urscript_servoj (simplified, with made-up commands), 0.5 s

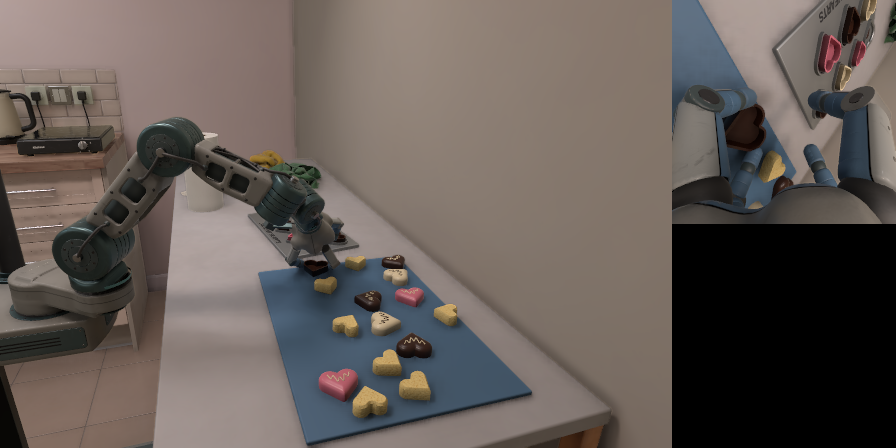R joints 38 -19 34 92 -56 32 1, 670 -13 58, 30 64 -71, 85 15 50, 89, tips 0 -56 158, 51 0 157, 0 52 157, -56 0 157. Torso joints 577. Base. Camera 394 -1010 517, 29 89 -35, 95 -30 1
servoj([0.6675, -0.3269, 0.5950, 1.6010, -0.9788, 0.5633, 0.0228])
rq_move(114)
set_thumb([0.000, -0.056, 0.158])
set_index([0.051, 0.000, 0.157])
set_middle([0.000, 0.052, 0.157])
set_ring([-0.056, 0.000, 0.157])
set_torso([0.577])
set_base([0.000, 0.000, 0.0000])

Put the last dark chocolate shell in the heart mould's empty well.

servoj([0.6617, -0.3208, 0.5781, 1.5853, -0.9961, 0.5814, 0.0546])
rq_move(144)
set_thumb([0.000, -0.051, 0.157])
set_index([0.048, 0.000, 0.157])
set_middle([0.000, 0.048, 0.157])
set_ring([-0.048, 0.000, 0.157])
set_base([0.000, 0.000, -0.0001])
